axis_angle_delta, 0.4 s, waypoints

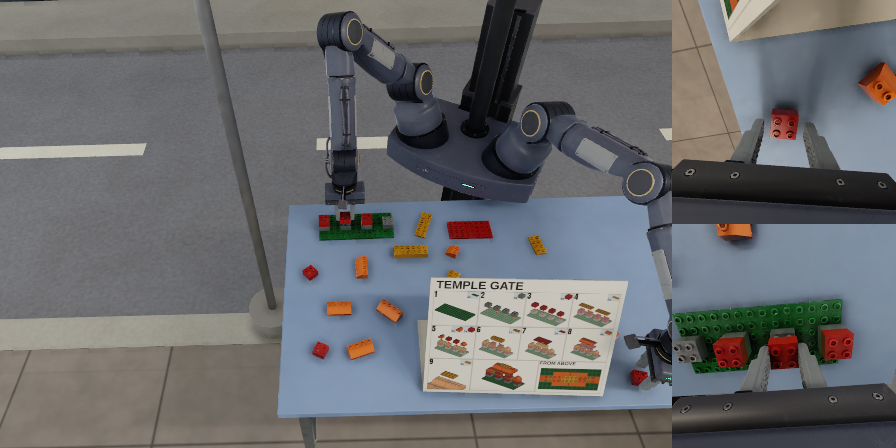R 419 -226 56, 0 0 -100, 51 -86 0, 30. L 506 621 32, 1 0 -100, -97 -26 -1, 45. Base. Camera 1269 245 1185, -55 -33 -77, -49 87 -2

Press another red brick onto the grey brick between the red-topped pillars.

right position: 0.0 0.0 -1.6; rotation: -0.37 -0.33 -0.87 0.3; gripper: 0.0
left position: 0.0 0.0 -1.2; rotation: 0.19 -0.15 0.97 0.5
base: 0.0 0.1 0.0
